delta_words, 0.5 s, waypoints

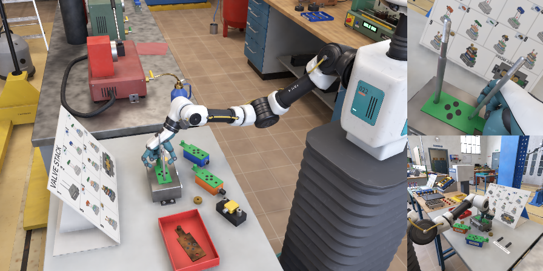R -139 840 1000, 9 96 -25, -96 2 -28, 36, tips 15 12 112, 15 82 113, 6 44 66, -10 41 58, -22 41 52. Base. Camera 1725, 1 58 82, 100 -2 0

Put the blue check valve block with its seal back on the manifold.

R right 6 up 57 away 32 open 1t501500500i500501501m500499509r500498507l500498506 B500500500
